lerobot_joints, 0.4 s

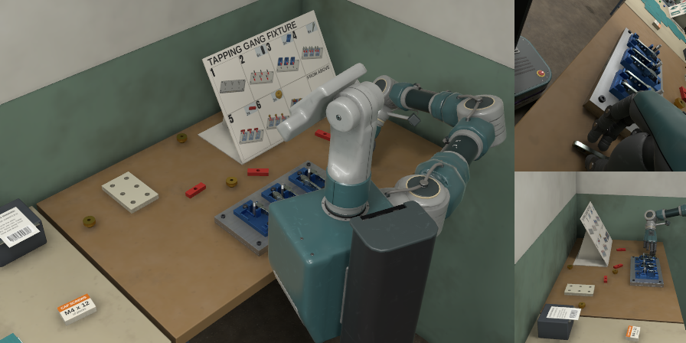R joints 92 59 -110 72 136 -83 -110, 504 -311 22, 0 5 -100, -37 93 5, 11, tips 15 34 124, 24 60 125, 6 59 125, -10 40 66, -21 39 60. Torso joints 604. Base. Camera -713 475 1159, 72 -30 -62, -38 -92 0
{"j1.pos": 91.8, "j2.pos": 59.5, "j3.pos": -109.6, "j4.pos": 71.6, "j5.pos": 136.3, "j6.pos": -83.1, "j7.pos": -109.5, "grip.pos": 12, "thumb_x.pos": 14.9, "thumb_y.pos": 33.8, "thumb_z.pos": 124.1, "index_x.pos": 24.2, "index_y.pos": 60.4, "index_z.pos": 124.9, "middle_x.pos": 6.2, "middle_y.pos": 59.3, "middle_z.pos": 125.3, "ring_x.pos": -10.1, "ring_y.pos": 40.4, "ring_z.pos": 66.0, "little_x.pos": -21.2, "little_y.pos": 38.8, "little_z.pos": 59.9, "t1.pos": 604.4, "forward.pos": 0.0, "left.pos": 0.0, "turn_left.pos": 0.0}

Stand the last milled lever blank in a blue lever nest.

{"j1.pos": 91.0, "j2.pos": 59.4, "j3.pos": -109.5, "j4.pos": 71.5, "j5.pos": 136.2, "j6.pos": -82.5, "j7.pos": -110.0, "grip.pos": 0, "thumb_x.pos": 15.0, "thumb_y.pos": 39.9, "thumb_z.pos": 124.2, "index_x.pos": 24.2, "index_y.pos": 54.7, "index_z.pos": 125.0, "middle_x.pos": 6.2, "middle_y.pos": 51.6, "middle_z.pos": 125.4, "ring_x.pos": -10.2, "ring_y.pos": 40.7, "ring_z.pos": 66.2, "little_x.pos": -20.9, "little_y.pos": 38.8, "little_z.pos": 59.9, "t1.pos": 604.4, "forward.pos": 0.0, "left.pos": 0.1, "turn_left.pos": 0.0}
